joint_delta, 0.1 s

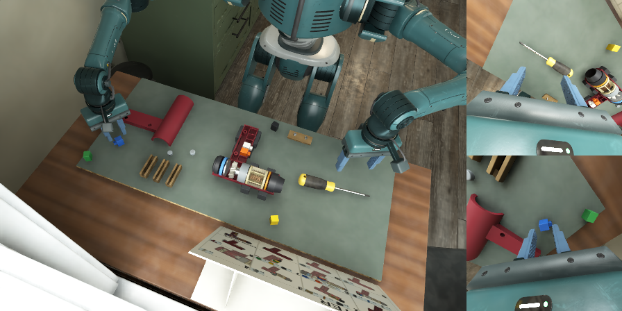R joints 94 47 -106 62 -82 80 -42, 567 -392 65, 0 0 -100, 82 -57 0, 32. L joints 97 52 -89 98 -85 95 -108, 476 261 156, 0 0 -100, 44 -90 1, 72. Torso joints 346. Base. Camera 973 99 839, -51 -16 -85, -36 93 3

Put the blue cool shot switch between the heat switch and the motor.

R483498499497497482504500 B500500500
